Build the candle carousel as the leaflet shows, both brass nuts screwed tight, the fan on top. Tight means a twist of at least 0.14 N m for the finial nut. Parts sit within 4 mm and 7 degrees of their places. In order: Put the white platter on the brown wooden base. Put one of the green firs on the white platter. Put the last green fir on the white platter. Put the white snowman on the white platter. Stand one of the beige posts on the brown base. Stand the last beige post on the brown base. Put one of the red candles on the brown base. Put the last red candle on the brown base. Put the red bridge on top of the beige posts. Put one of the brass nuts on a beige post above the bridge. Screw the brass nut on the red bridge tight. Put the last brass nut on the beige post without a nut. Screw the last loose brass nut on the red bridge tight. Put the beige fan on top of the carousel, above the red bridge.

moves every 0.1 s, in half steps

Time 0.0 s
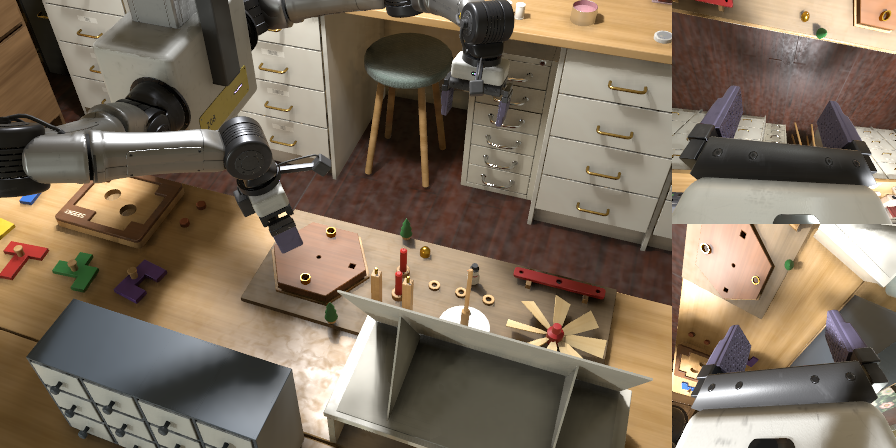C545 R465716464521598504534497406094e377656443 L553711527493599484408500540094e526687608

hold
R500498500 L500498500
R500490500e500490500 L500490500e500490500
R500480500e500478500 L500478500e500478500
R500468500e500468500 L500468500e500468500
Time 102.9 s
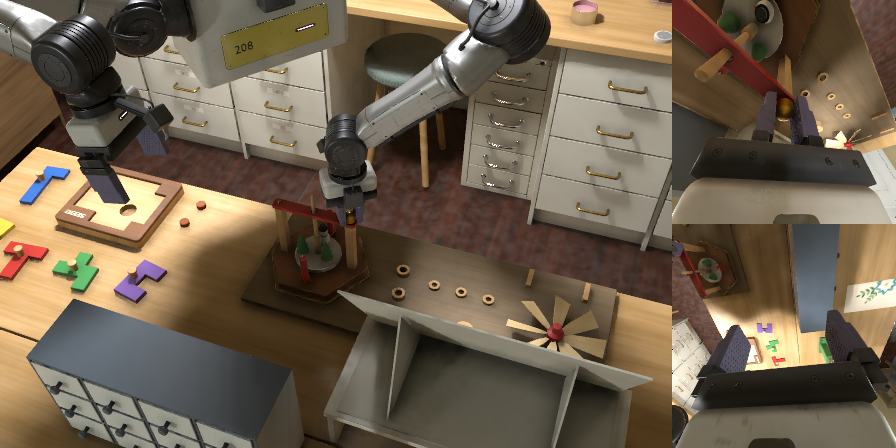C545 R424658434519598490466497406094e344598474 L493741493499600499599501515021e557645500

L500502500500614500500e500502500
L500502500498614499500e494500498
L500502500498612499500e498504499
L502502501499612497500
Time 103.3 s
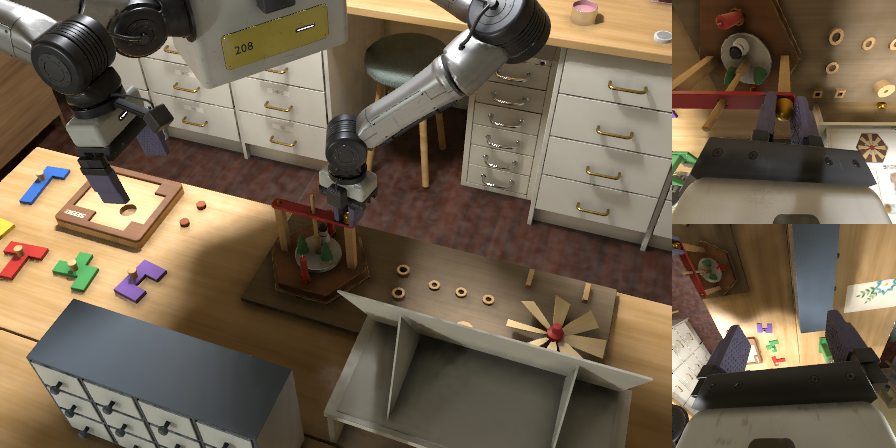C545 R424658434519598490466497406094e344599474 L492742493498600500578501437021e557645500

L502502501499606497500
L501502498498568499500
L500502500498526499500
hold
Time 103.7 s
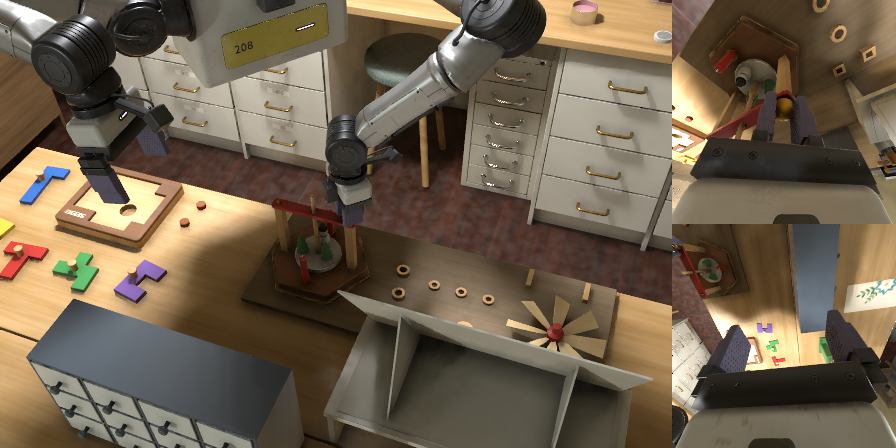C545 R424658434519598490466497406094e344598474 L493742493499600500538501407021e554641498

hold
L501502498500498500515
L501502498500498500508
hold
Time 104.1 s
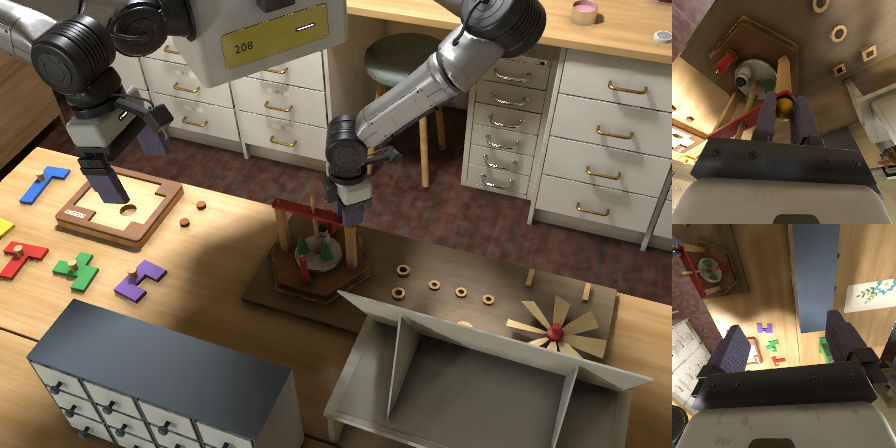C545 R424658434519598490466497406094e344598474 L493742493499600500537501407023e554641498

L500502500
hold
hold
L500500500500492500500
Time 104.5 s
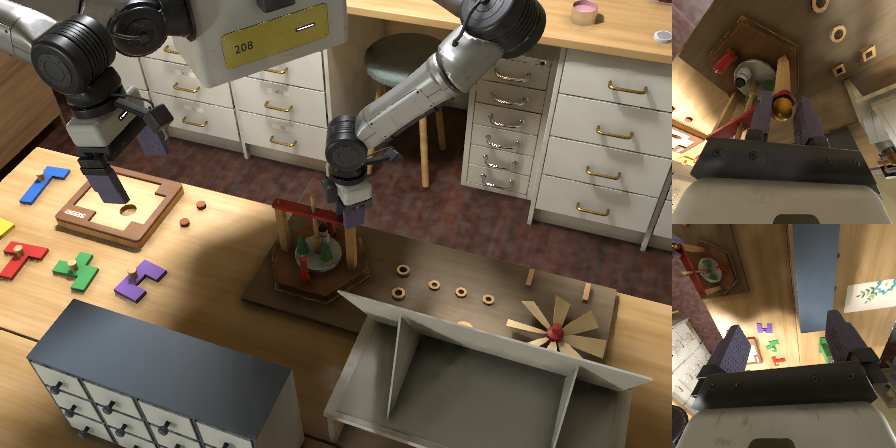C545 R424658434519598490466497406094e343598474 L493742493499600500538500408029e554641498

L500500500500456500500
L500500500500416500500
L500500500500394500500
L500500500500390500500
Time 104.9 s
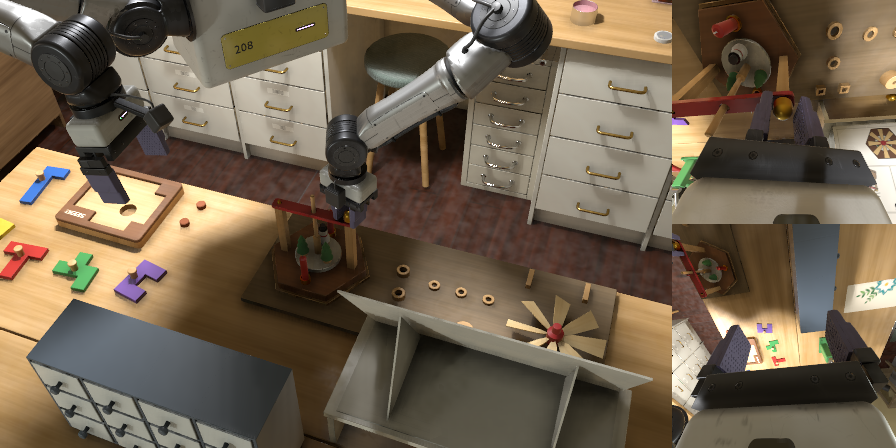C545 R424658434519598490466497406094e343598474 L493742493499600499584500446029e559647500

L500500500500390500500e522536515
L500500500502388501500
L498500499502390501500
L500500500500390500500
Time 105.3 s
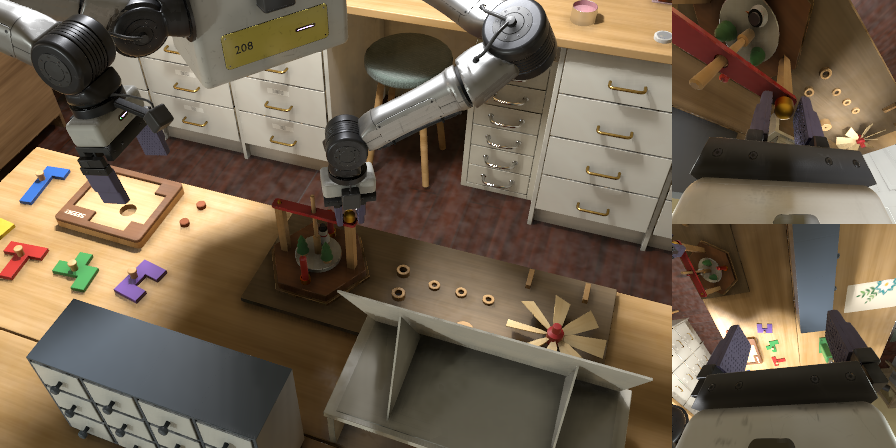C545 R424658434519598490466497406094e343599474 L493742493499600500599501514029e564655504

L500500500500390500500e517536517
L502500501500390500500
L500500500500390500500
L500500500500390500500
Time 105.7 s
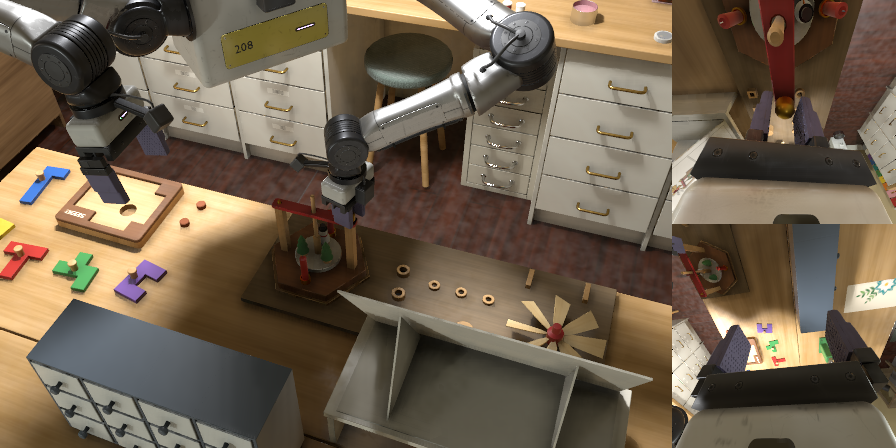C545 R424658434519598490466497406094e344598474 L493742493500600500551501586029e567664508

L500500500500390500500
L500500500500388500500e510538519
L500500500499388502500
L500500500500390500500
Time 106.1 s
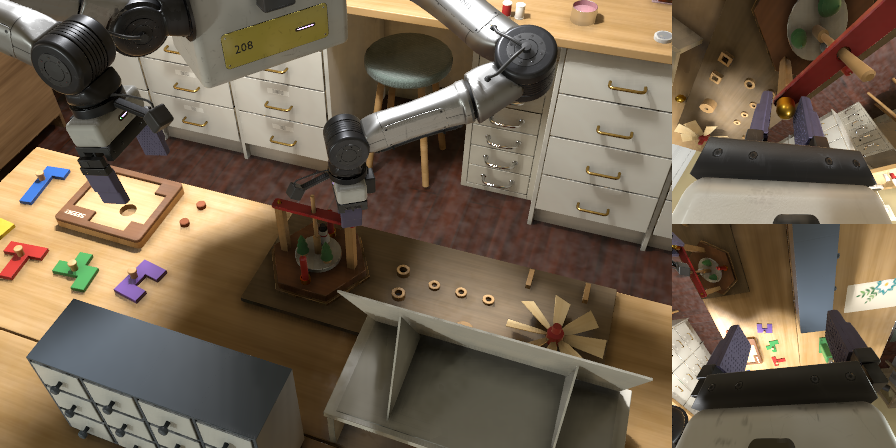C545 R424658434519598490466497406094e343598474 L493741493500600499473500596029e569672512

L499502502502390501500
L498500499500390500500e504538518
L500500500500390500500
L500500500500390500500
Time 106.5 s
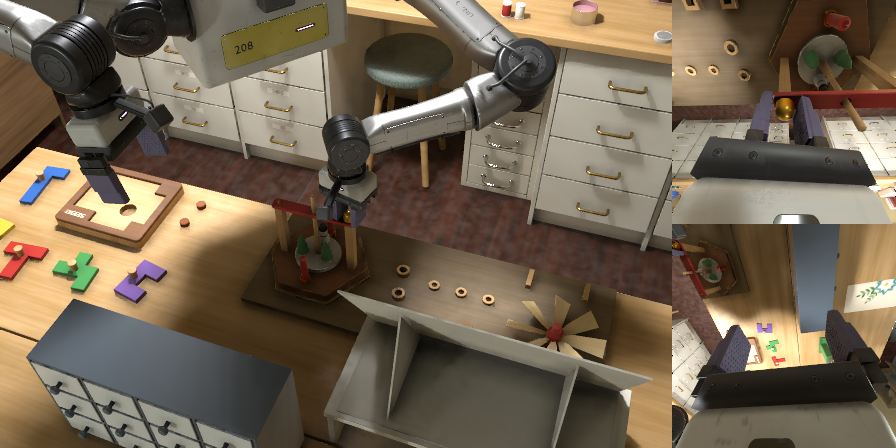C545 R424658434519598490466497406094e343599474 L493741493500600500417500556029e570681516

L500500500500390500500
L500500500500390500500e495538519
L500500500500390500500
L500500500500390500500
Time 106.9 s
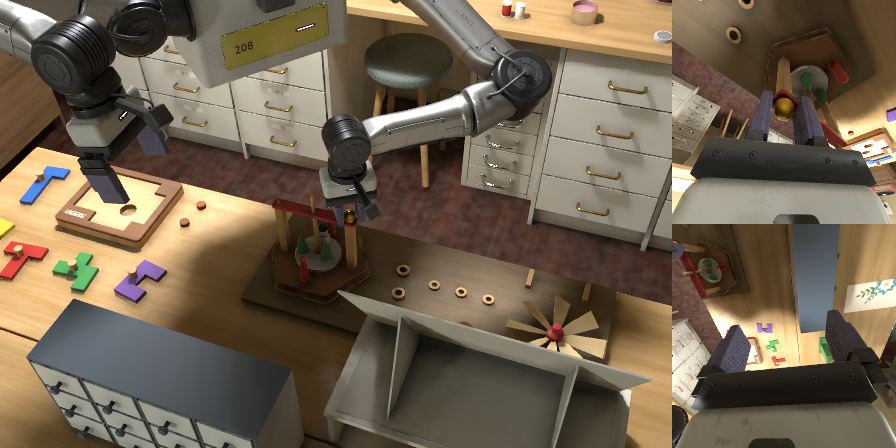C545 R424658434519598490466497406094e343599474 L493741493500600500405500469029e570690521

L500500500500388500500
L500500500500390500500
L500500500500390500500e489540524
L500502500502396501500
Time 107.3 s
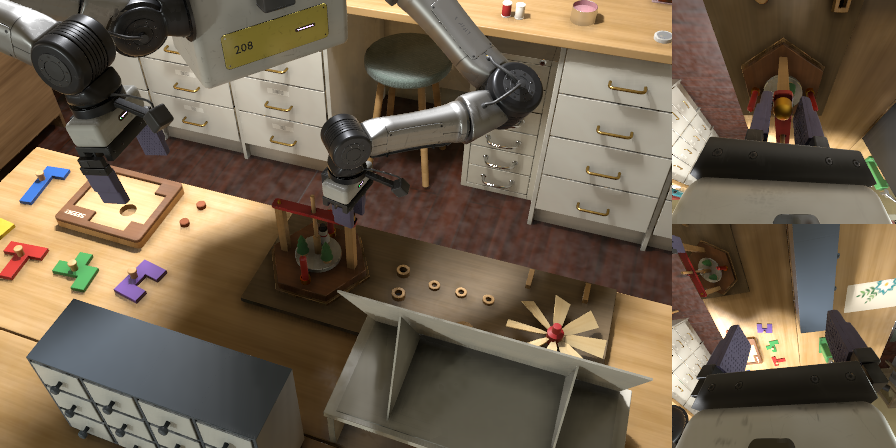C545 R424658434519598490466497406094e344599474 L493741493500600500456500410029e567699527

L500500500500434500500
L500500500500476500500
hold
hold
L499500502500500500485
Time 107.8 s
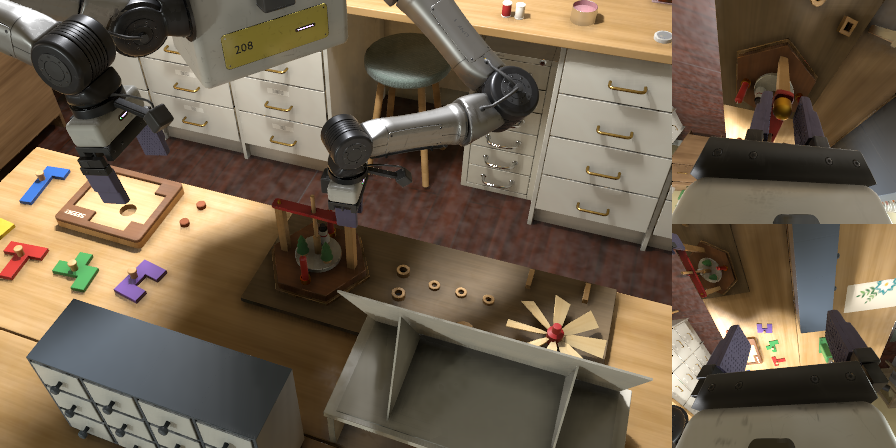C545 R424658434519598490466497406094e344599474 L493741493499600500475500403029e566703529

hold
hold
hold
L500500500500508500500
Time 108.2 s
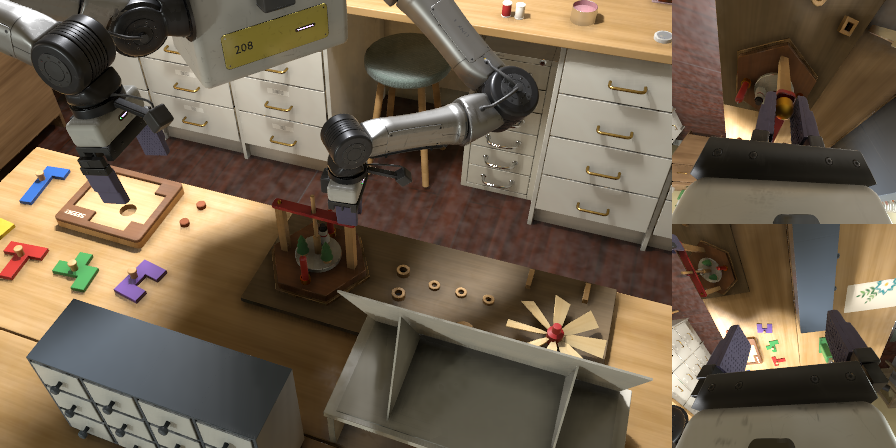C545 R424658434519598490466497406094e344599474 L493741493499600500475500403022e566703529

L500500500500546500500
L501502498500588500491
L501502498500610500500
L500500500498614499500e513450471
